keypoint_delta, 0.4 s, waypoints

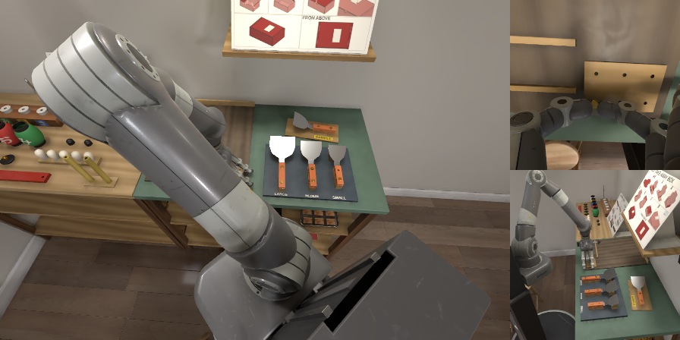R -134 748 480, 1 100 0, 100 -1 -7, 5, tips 0 -15 158, 30 114 166, 0 13 159, -30 118 162. Base. Head -40 56. Camera 771, 0 83 56, 100 0 0

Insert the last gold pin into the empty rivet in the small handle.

R500493500504500500495500500t500502499i500503497m500498499r500494505 B500500500
